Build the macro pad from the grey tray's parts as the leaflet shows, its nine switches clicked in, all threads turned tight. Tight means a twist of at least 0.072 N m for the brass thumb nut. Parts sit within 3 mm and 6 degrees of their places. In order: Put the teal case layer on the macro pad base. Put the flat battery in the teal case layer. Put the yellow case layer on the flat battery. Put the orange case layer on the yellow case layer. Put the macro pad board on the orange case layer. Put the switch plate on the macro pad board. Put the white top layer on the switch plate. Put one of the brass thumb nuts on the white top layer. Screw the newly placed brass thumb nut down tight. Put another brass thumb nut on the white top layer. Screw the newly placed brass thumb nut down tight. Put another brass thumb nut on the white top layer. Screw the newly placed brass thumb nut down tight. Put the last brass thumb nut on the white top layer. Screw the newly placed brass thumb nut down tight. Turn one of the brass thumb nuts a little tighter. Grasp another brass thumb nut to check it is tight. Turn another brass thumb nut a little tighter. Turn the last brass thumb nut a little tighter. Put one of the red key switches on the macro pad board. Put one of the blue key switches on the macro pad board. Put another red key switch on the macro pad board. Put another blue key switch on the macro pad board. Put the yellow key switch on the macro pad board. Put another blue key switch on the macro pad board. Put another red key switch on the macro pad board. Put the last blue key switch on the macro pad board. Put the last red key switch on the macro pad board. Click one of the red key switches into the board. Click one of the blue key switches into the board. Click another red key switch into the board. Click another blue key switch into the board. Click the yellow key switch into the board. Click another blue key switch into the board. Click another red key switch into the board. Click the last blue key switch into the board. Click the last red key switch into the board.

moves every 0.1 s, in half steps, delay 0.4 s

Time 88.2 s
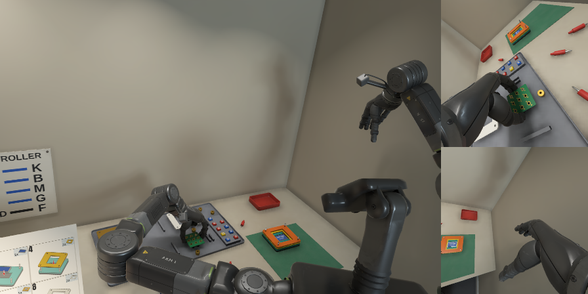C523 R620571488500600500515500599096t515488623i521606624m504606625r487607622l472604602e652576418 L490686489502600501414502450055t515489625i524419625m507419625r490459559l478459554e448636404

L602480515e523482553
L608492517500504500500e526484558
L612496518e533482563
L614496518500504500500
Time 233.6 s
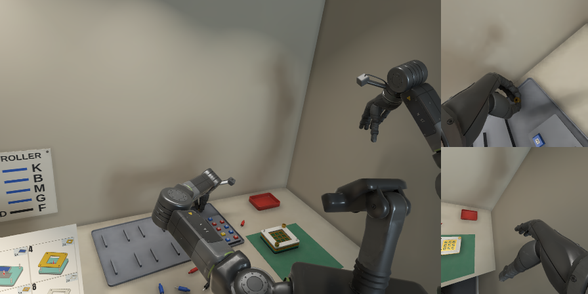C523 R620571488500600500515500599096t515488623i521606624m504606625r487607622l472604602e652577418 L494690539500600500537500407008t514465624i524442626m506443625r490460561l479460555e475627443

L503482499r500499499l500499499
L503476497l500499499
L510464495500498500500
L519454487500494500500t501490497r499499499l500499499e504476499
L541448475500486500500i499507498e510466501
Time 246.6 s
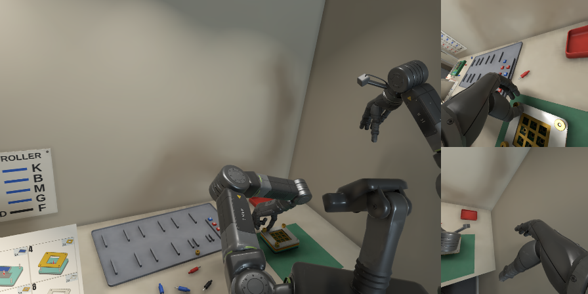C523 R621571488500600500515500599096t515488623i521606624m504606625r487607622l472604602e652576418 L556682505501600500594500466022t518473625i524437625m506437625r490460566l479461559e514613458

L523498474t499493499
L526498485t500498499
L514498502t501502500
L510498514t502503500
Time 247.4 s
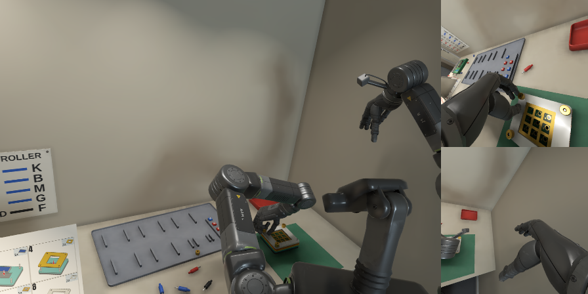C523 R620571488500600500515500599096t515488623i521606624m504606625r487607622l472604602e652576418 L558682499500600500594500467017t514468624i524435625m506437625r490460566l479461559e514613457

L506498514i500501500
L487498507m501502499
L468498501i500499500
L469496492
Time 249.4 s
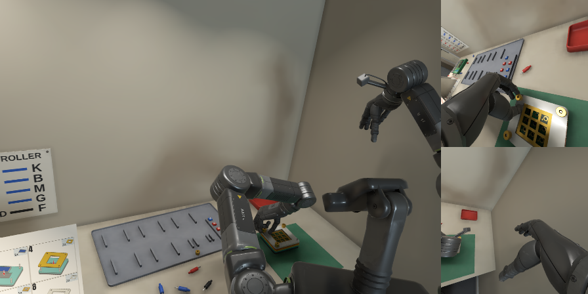C523 R620571488500600500515500599096t515488623i521606624m504606625r487607622l472604602e652576418 L558682501500600500594500467020t515470624i524434626m506436625r490460566l479461559e515613458

L468498501m501502499e476492495
L469496492e475492494
L487496488
L497498489m499500500
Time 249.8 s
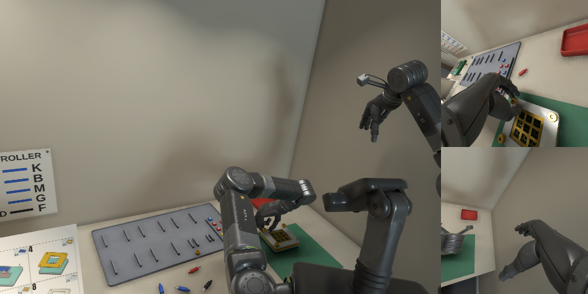C523 R620571488500600500515500599096t515488623i521606624m504606625r487607622l472604602e652576418 L560682505500600500594500467019t515470624i523437625m506434626r490460566l479461559e518614459

Lt496497500
hold
Lt495496499
Lt495495499
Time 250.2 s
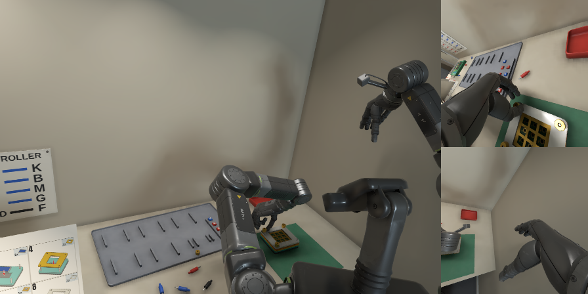C523 R621571488500600500515500599096t515488623i521606624m504606625r487607622l472604602e652576418 L556682505501600500594500466021t518473625i524437626m507436625r490460566l479461559e514613458

L496498492
L491498487t495494498
L488498484
L484498485t495493498
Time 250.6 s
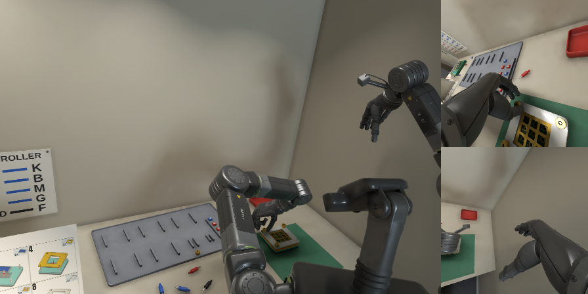C523 R621571488500600500515500599096t515488623i521606624m504606625r487607622l472604602e652576418 L556682504500600500594500466022t517473625i524437626m506436625r490460566l479461559e514613458

L495498482t498492498
L516498474
L526498477t502498500
L519498493t503503501
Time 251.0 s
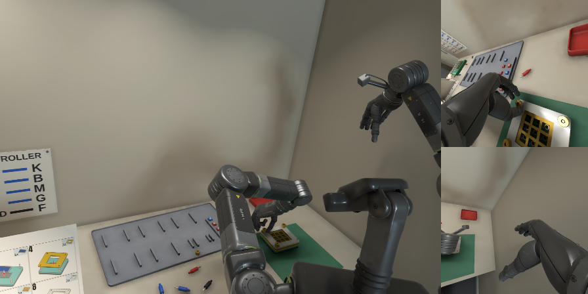C523 R621571488500600500515500599096t515488623i521606624m504606625r487607622l472604602e652576418 L555682503500600500594500466022t514473625i524437626m506436625r490460566l479461559e512613457

L510498509t503504501
L514498517
L515498519
L508498521
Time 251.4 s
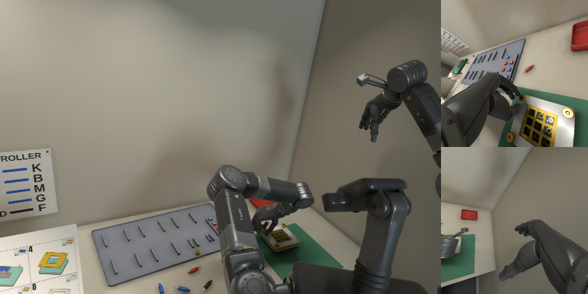C523 R620571488500600500515500599096t515488623i521606624m504606625r487607622l472604602e652576418 L557682499500600500594500466015t512466623i524437626m506436625r490460566l479461559e513613457

L504498520i500503498
L507496517i500502499m501501500
L498498512i500499500
L475498505e486496498
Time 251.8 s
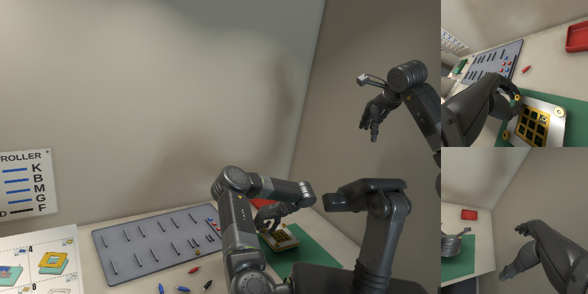C523 R620571488500600500515500599096t515488623i521606624m504606625r487607622l472604602e652576418 L559682502500600500594500467020t515470624i524434626m506436625r490460566l479461559e516613458

L465498498m500503499e473492494
L476496489m500501500
L491496482
L496498480m500499500
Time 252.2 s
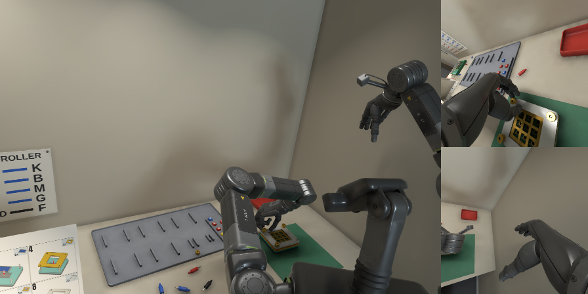C523 R620571488500600500515500599096t515488623i521606624m504606625r487607622l472604602e652576418 L560682505500600500594500466019t515470624i524437625m507434626r490460566l479461559e518614459

L491498481t496496499
L486498483t496495499
L493498481t496494499
L514498475
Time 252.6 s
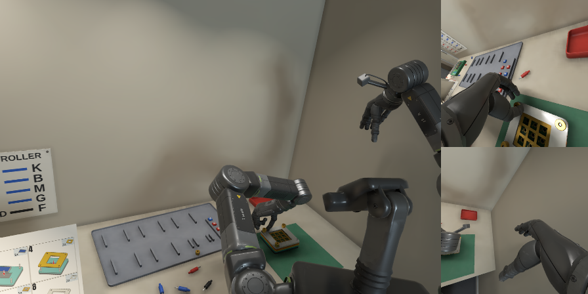C523 R621571488500600500515500599096t515488623i521606624m504606625r487607622l472604602e652576418 L556682505501600500594500466022t518473625i524436625m507437625r490460566l479461559e514613458

L525498479t499495499
L519498493t501500500
L512498510t502502500
L514498517i500501500
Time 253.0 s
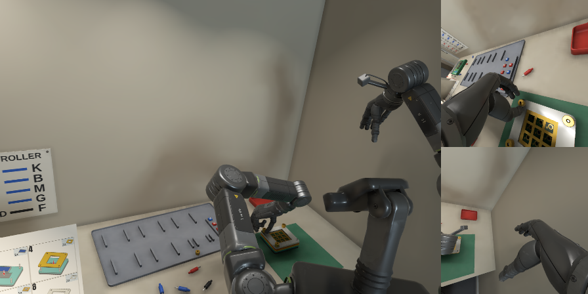C523 R621571488500600500515500599096t515488623i521606624m504606625r487607622l472604602e652576418 L554682501500600500594500466021t514472625i524436625m507436625r490460566l479461559e511613457

L513498519i500502500
L506496521
L504498520i499504499
L507498517
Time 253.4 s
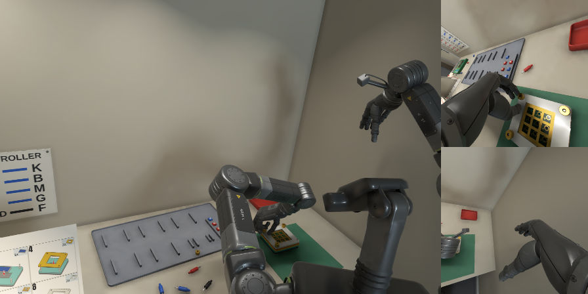C523 R620571488500600500515500599096t515488623i521606624m504606625r487607622l472604602e652576418 L558682500500600500594500467019t514469624i524435626m507436625r490460566l479461559e514613458

L499498510i500500499m500502500
L475498505i500499500e482496497
L465498498m499503499e475490494
L476496489m500501500e478496495
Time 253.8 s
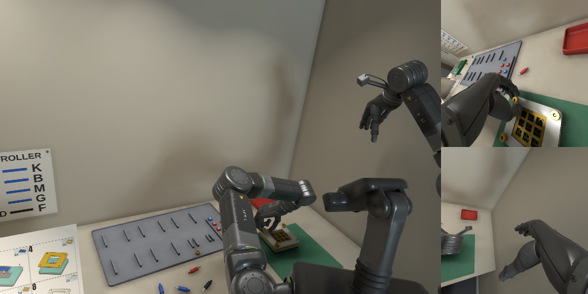C523 R620571488500600500515500599096t515488623i521606624m504606625r487607622l472604602e652576418 L559682504500600500594500467020t515470624i524437625m507435625r490460566l479461559e517614458

L493496483t499499500e490496497
L496498480t497497500m500499500
L491498481t496496500
L486498483t495495499
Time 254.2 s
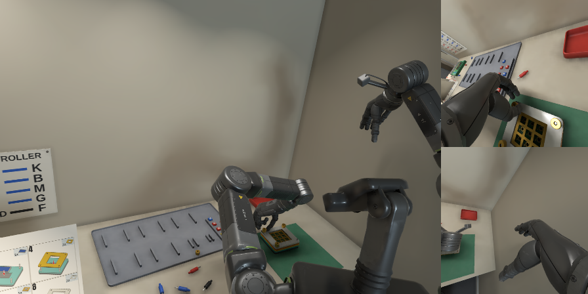C523 R621571488500600500515500599096t515488623i521606624m504606625r487607622l472604602e652577418 L556682506500600500594500466020t516471624i523436625m506436625r490460566l479461559e515613458

L495498490t496494499
L511498499t497493498
L522498505t499494499
Lt501495499
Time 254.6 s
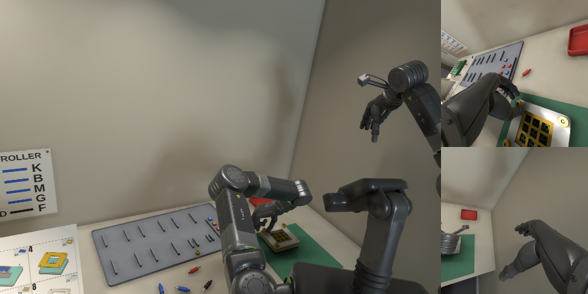C523 R621571488500600500515500599096t515488623i521606624m504606625r487607622l472604602e652576418 L555682503500600500594500466023t517474625i523436625m506436625r490460566l479461559e513612457

L506498500
Lt503499500
Lt503500500
Lt503501500
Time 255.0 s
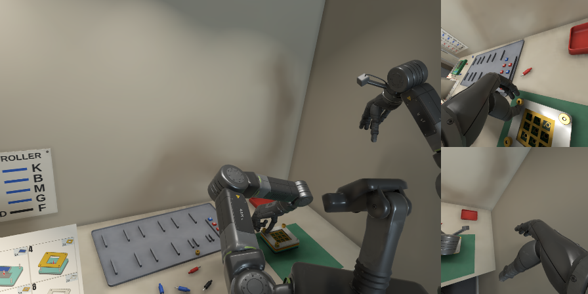C523 R620571488500600500515500599096t515488623i521606624m504606625r487607622l472604602e652576418 L556682502500600500594500466018t512469624i523436625m506436625r490460566l479461559e514613458

Lt503501500
hold
Lt501501500
Lt500501500
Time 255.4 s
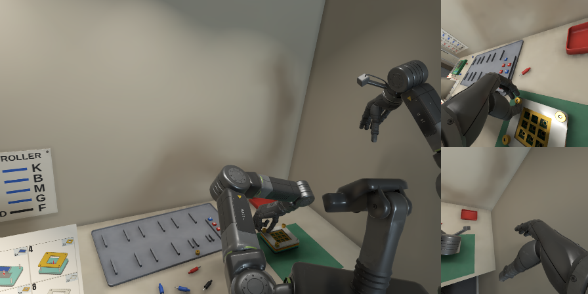C523 R620571488500600500515500599096t515488623i521606624m504606625r487607622l472604602e652576418 L557682502500600500594500467017t513468624i523436625m506436625r490460566l479461559e514613458

Lt499501500
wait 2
L503498482
L506498468
L505498478
L504498499
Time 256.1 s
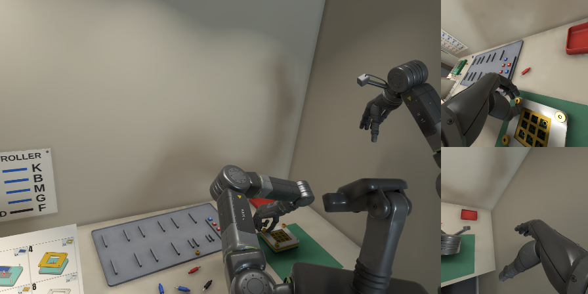C523 R620571488500600500515500599096t515488623i521606624m504606625r487607622l472604602e652576418 L557682502500600500594500466019t515470624i523436625m506436625r490460566l479461559e514613458

L510498514
L516498517i500503500
L512496521
L506496523i500505499
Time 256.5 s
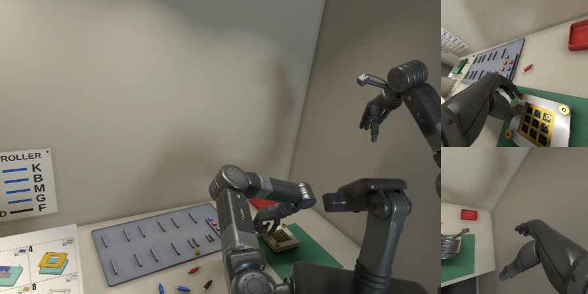C523 R620571488500600500515500599096t515488623i521606624m504606625r487607622l472604602e652576418 L558682499500600500594500467020t515470624i524434626m506436625r490460566l479461559e514612457

L506496521i500504499
L506498514i500501500m500503500
L487498507i500499500
L466498500m501504499
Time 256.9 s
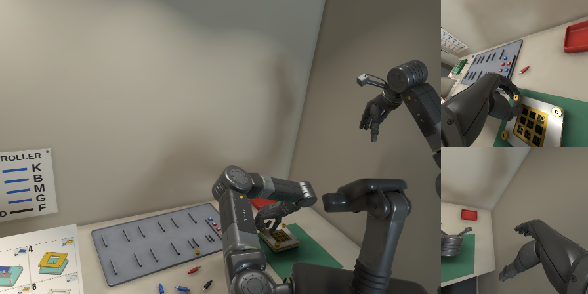C523 R620571488500600500515500599096t515488623i521606624m504606625r487607622l472604602e652576418 L559682502500600500594500467020t515470624i524434626m506435625r490460566l479461559e516613458

L469498492
L485498487i500499500m500500499e487494496
L495498482m500499500e495492496
L494498479
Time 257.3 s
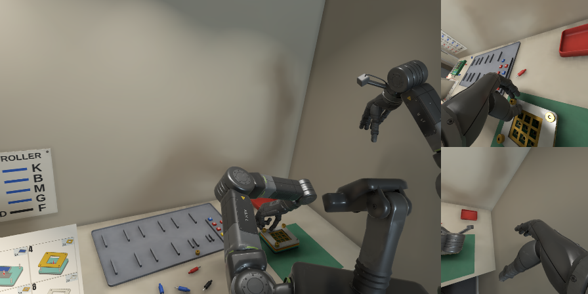C523 R621571488500600500515500599096t515488623i521606624m504606625r487607622l472604602e652576418 L559682506500600500594500466019t515470624i524438625m506435626r490460566l479461559e517614459

L489498482t495497499
L488498484
L505498478t496495499
L523498474t498494499
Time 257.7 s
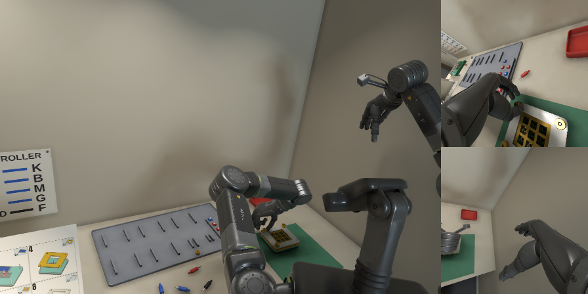C523 R621571488500600500515500599096t515488623i521606624m504606625r487607622l472604602e652576418 L556682504501600500594500466021t518472625i524436625m506437625r490460566l479461559e514613458

L524498484t500497500
L513498504t502500500
L510498514t502502501
L516498517
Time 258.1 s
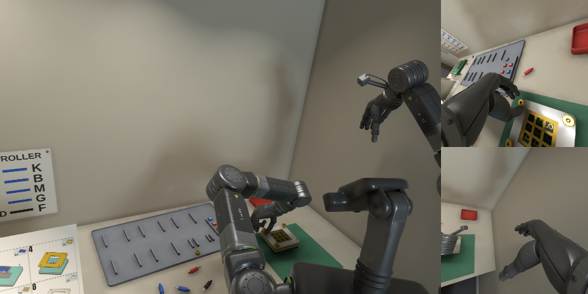C523 R620571488500600500515500599096t515488623i521606624m504606625r487607622l472604602e652576418 L555682501500600500594500467020t513471624i524436625m507436625r490460566l479461559e512613457

L513498519i500503500
L506498523
L506498521
L506498514
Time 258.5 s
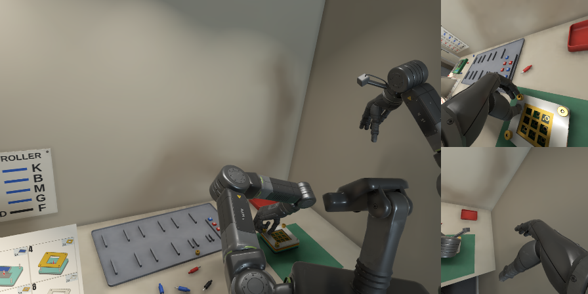C523 R620571488500600500515500599096t515488623i521606624m504606625r487607622l472604602e652576418 L558682500500600500594500467019t514469624i524434626m507436625r490460566l479461559e515613458

L489498507i500499500m499503499
L468496501i500499500e475492494
L469496492
L486496485
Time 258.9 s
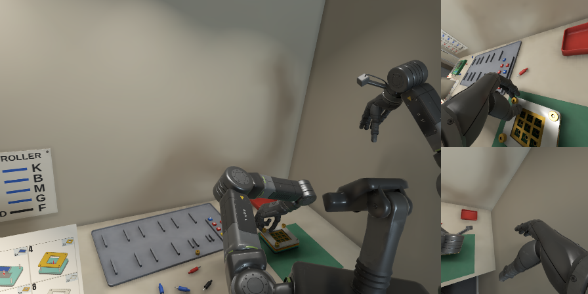C523 R620571488500600500515500599096t515488623i521606624m504606625r487607622l472604602e652576418 L559682505500600500594500467020t515470625i524437626m507434626r490460566l479461559e517614458

L495498482t499498499m501499500
L493498481
L489498482t496497499
L488498484t496495499
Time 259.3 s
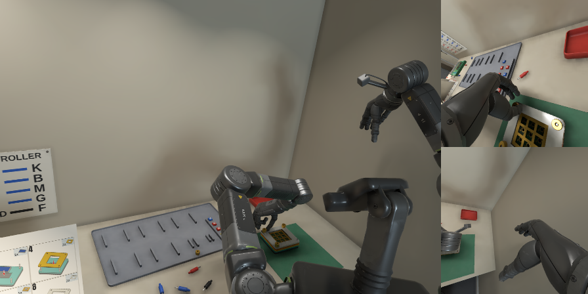C523 R621571488500600500515500599096t515488623i521606624m504606625r487607622l472604602e652576418 L556682506500600500594500466021t516472625i524436626m506437625r490460566l479461559e514613458

L505498478t496494499
L523498474
L524498484t500497499
L514498502t502501500
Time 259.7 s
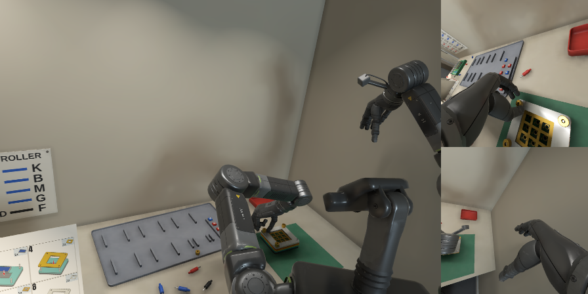C523 R621571488500600500515500599096t515488623i521606624m504606625r487607622l472604602e652576418 L555682503500600500594500466023t517474625i524436626m507436625r490460566l479461559e512613457

L510498514
L516498517
L512498521i500503499
L506498523
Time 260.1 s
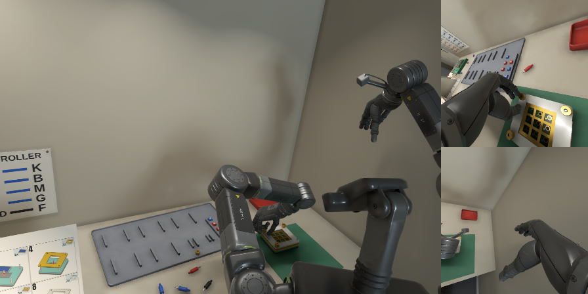C523 R620571488500600500515500599096t515488623i521606624m504606625r487607622l472604602e652576418 L557682499500600500594500466018t513468624i524435626m507436625r490460566l479461559e513613457

L507498519i500504499
L506498514i500501500m500502500
L489498507i500499500m499503500
L468496503e475492494
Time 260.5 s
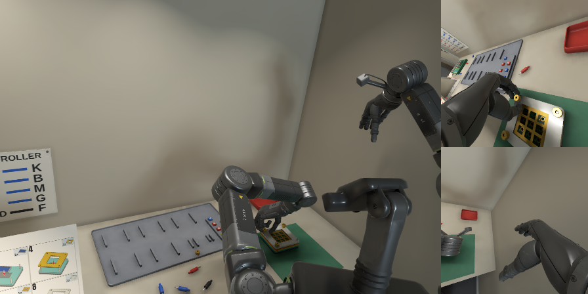C523 R620571488500600500515500599096t515488623i521606624m504606625r487607622l472604602e652576418 L559682502500600500594500467020t515470624i524434626m507435625r490460566l479461559e516614458

L467496498
hold
Lm501499500
hold
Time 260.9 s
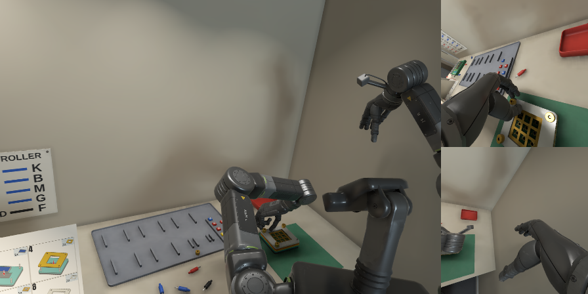C523 R621571488500600500515500599096t515488623i521606624m504606625r487607622l472604602e652576418 L559682506500600500594500466019t515470624i524437625m506435626r490460566l479461559e517614459

Lt498496500
L497498495t498496499
L499498489
L498498485t497495499
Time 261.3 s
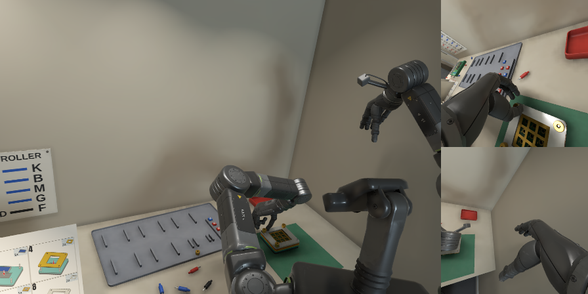C523 R621571488500600500515500599096t515488623i521606624m504606625r487607622l472604602e652576418 L556682506500600500594500466022t516473625i524436625m506436625r490460566l479461559e514613458

L496498480t496495499
L492498479t495495499
L486498483t494494499
L493498481t495493498
L514500475
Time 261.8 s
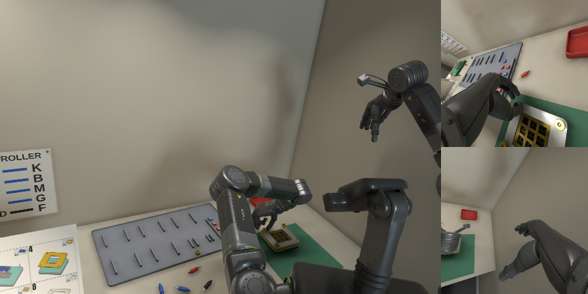C523 R621571488500600500515500599096t515488623i521606624m504606625r487607622l472604602e652576418 L556682505500600500594500466021t518472625i524436625m507436626r490460566l479461559e514613458

L525500479t500495499
L518498495t503502501
L510496509t503504501
L514498515
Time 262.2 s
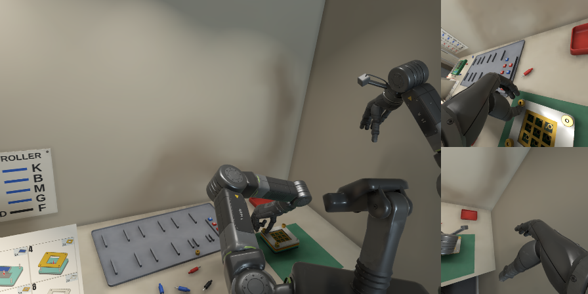C523 R621571488500600500515500599096t515488623i521606624m504606625r487607622l472604602e652576418 L555682501500600500594500466019t512470624i524436625m507436626r490460566l479461559e512612457

L516498517t501502500i500502500
L508498521
L504496522i499505500
L509498518i500502500m500502499
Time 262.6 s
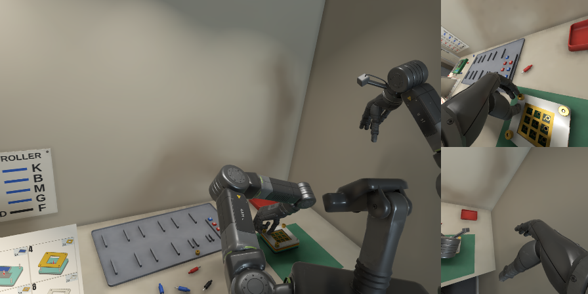C523 R620571488500600500515500599096t515488623i521606624m504606625r487607622l472604602e652576418 L558682500500600500594500467018t514468624i524435625m507436626r490460566l479461559e514613458

L499498510m499503499
L475498505i500499500e486496498
L463496497m499504499
L476496489m500501500
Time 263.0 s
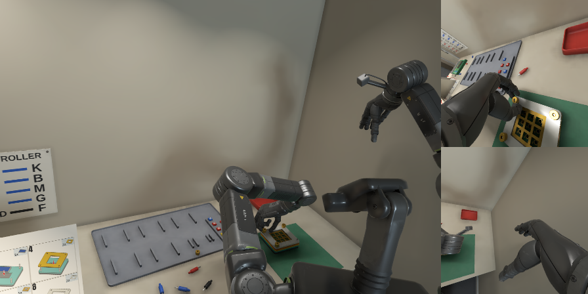C523 R620571488500600500515500599096t515488623i521606624m504606625r487607622l472604602e652576418 L559682504500600500594500467020t515470624i524437626m507434626r490460566l479461559e517614458

L493498483m501500500
L496498480
L491498481t496497499m500499500
L486498483t496496499
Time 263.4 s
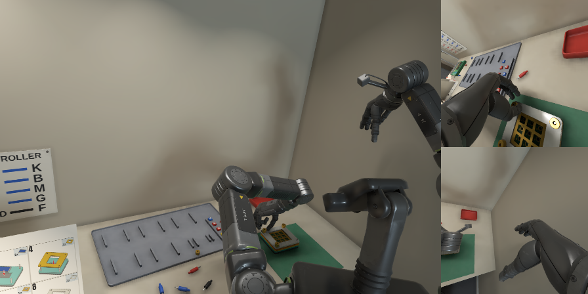C523 R621571488500600500515500599096t515488623i521606624m504606625r487607622l472604602e652576418 L556682506500600500594500466019t515471624i524437626m506437625r490460566l479461559e515613458

L495498490t496495499
L511498499t497494499
L522498505t498494499
Lt499495499
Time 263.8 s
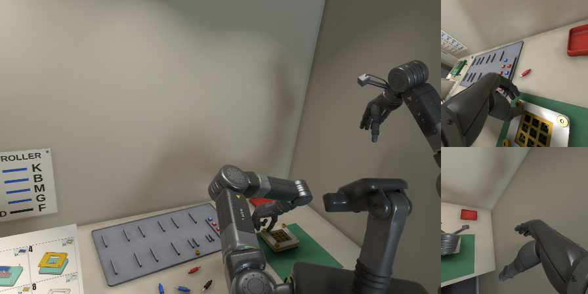C523 R621571488500600500515500599096t515488623i521606624m504606625r487607622l472604602e652576418 L556682503500600500594500466022t517473625i524436626m507437625r490460566l479461559e513613457

Lt501499500
Lt502502500
Lt502502501
hold
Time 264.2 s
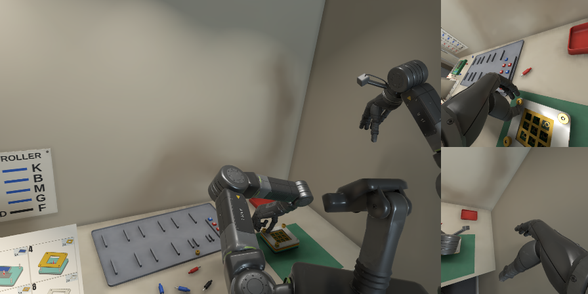C523 R620571488500600500515500599096t515488623i521606624m504606625r487607622l472604602e652576418 L557682502500600500594500467018t513469624i524436626m506436625r490460566l479461559e514613458

hold
hold
hold
L503498482
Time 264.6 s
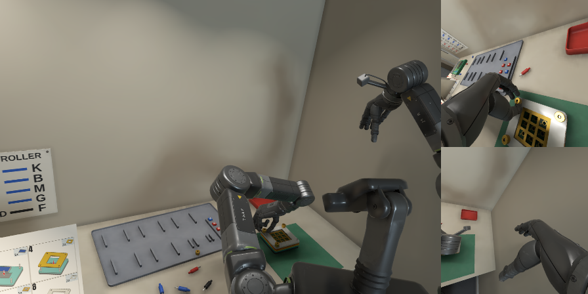C523 R620571488500600500515500599096t515488623i521606624m504606625r487607622l472604602e652576418 L557682503500600500594500467019t514470624i524436626m506436625r490460566l479461559e515613458

L506498468
L505498478
L504498499i500502499
L510498514i500503499
L516498515i500503499
L512498521i500504499
